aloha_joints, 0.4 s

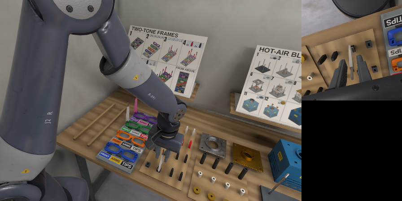R joints 70 33 103 0 45 -36, 191 -364 83, 0 0 -100, 56 83 0, 22. Torso joints 494. Camera -154 -221 568, 81 -19 -55, -18 -98 8
[1.225, 0.568, 1.791, 0.001, 0.782, -0.630, 0.20, 0.494]

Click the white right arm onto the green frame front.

[1.223, 0.567, 1.790, 0.001, 0.785, -0.628, 0.00, 0.494]
